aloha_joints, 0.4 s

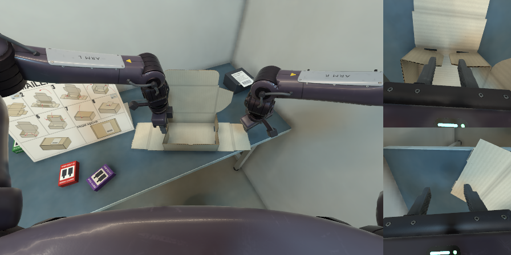R joints 100 44 -119 105 -73 -19 124, 499 -270 871, 25 -26 -93, -40 85 -34, 60. L joints 103 25 -120 95 -64 10 68, 490 112 878, 1 -1 -100, 100 -1 1, 40. Torso joints 720. Base. Head 0 56. Camera 121 -3 1419, 56 0 -83, 0 -100 0
[1.804, 0.444, -2.094, 1.655, -1.119, 0.172, 1.188, 0.36, 1.748, 0.763, -2.075, 1.828, -1.280, -0.324, 2.163, 0.55, 0.720, 0.000, 0.000, 0.000, -0.001, 0.979]

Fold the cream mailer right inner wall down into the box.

[1.775, 0.426, -2.114, 1.621, -1.109, 0.167, 1.180, 0.40, 1.709, 0.590, -2.155, 1.662, -1.369, -0.400, 2.622, 0.55, 0.719, 0.000, 0.000, 0.000, -0.002, 0.979]
